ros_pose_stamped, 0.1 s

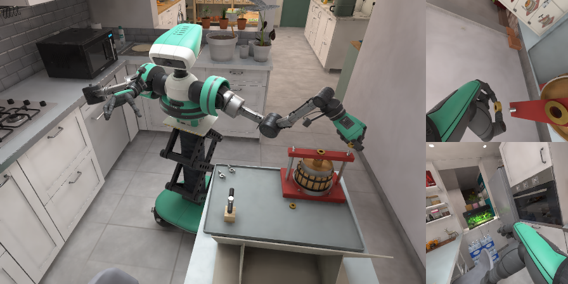R 468 16 315, 59 68 -43, 81 -49 32, 96, tips 15 -12 123, 21 106 124, 4 106 125, -13 107 122, -28 104 102. L 169 840 246, -41 37 -83, -64 -77 -2, 11, tips 18 -28 107, 18 -64 108, 6 -45 63, -10 -43 56, -22 -42 51. Base. Camera 1086 733 826, -71 -37 -59, -46 89 0
right_pose: {position: {x: 0.4677, y: 0.0163, z: 0.3148}, orientation: {x: -0.693, y: -0.487, z: -0.515, w: 0.132}}
right_gripper: {position: 0.0960}
right_thumb: {thumb_x: 0.0150, thumb_y: -0.0121, thumb_z: 0.1231}
right_index: {index_x: 0.0211, index_y: 0.1057, index_z: 0.1242}
right_middle: {middle_x: 0.0040, middle_y: 0.1063, middle_z: 0.1253}
right_ring: {ring_x: -0.0125, ring_y: 0.1067, ring_z: 0.1216}
right_little: {little_x: -0.0281, little_y: 0.1044, little_z: 0.1022}
left_pose: {position: {x: 0.1692, y: 0.8396, z: 0.2458}, orientation: {x: -0.901, y: 0.324, z: 0.268, w: 0.107}}
left_gripper: {position: 0.0112}
left_thumb: {thumb_x: 0.0176, thumb_y: -0.0284, thumb_z: 0.1066}
left_index: {index_x: 0.0180, index_y: -0.0641, index_z: 0.1075}
left_middle: {middle_x: 0.0064, middle_y: -0.0452, middle_z: 0.0626}
left_ring: {ring_x: -0.0101, ring_y: -0.0427, ring_z: 0.0561}
left_little: {little_x: -0.0220, little_y: -0.0418, little_z: 0.0511}
base: {forward: 0.0000, left: 0.0000, turn_left: 0.000}

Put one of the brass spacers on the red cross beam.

right_pose: {position: {x: 0.4682, y: 0.0161, z: 0.3146}, orientation: {x: -0.693, y: -0.487, z: -0.515, w: 0.132}}
right_thumb: {thumb_x: 0.0149, thumb_y: -0.0120, thumb_z: 0.1231}
left_pose: {position: {x: 0.1634, y: 0.8425, z: 0.2370}, orientation: {x: -0.898, y: 0.327, z: 0.271, w: 0.110}}
left_gripper: {position: 0.0000}
left_thumb: {thumb_x: 0.0176, thumb_y: -0.0325, thumb_z: 0.1043}
left_index: {index_x: 0.0191, index_y: -0.0575, index_z: 0.1044}
left_middle: {middle_x: 0.0064, middle_y: -0.0449, middle_z: 0.0628}
left_ring: {ring_x: -0.0106, ring_y: -0.0422, ring_z: 0.0565}
left_little: {little_x: -0.0215, little_y: -0.0417, little_z: 0.0514}
